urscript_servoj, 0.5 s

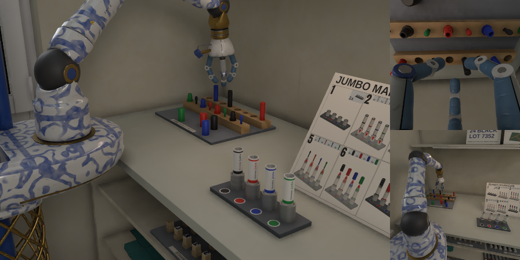R joints -21 43 -24 74 22 60 -64, 647 81 147, 13 5 -99, 52 84 11, 35, tips 0 -26 146, 22 13 146, -22 13 146. Torso joints 490. Base. Camera -291 -1138 522, 53 78 -34, 83 -56 -1
servoj([-0.3694, 0.7584, -0.4196, 1.2831, 0.3791, 1.0402, -1.1129])
rq_move(192)
set_thumb([0.000, -0.026, 0.146])
set_index([0.022, 0.013, 0.146])
set_middle([-0.022, 0.013, 0.146])
set_torso([0.490])
set_base([0.000, 0.000, 0.0000])

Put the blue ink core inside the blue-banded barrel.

servoj([-0.4210, 1.0496, -0.3877, 0.7598, 0.3793, 1.2330, -0.8691])
set_thumb([0.000, -0.025, 0.146])
set_index([0.022, 0.012, 0.146])
set_base([0.000, 0.000, 0.0001])
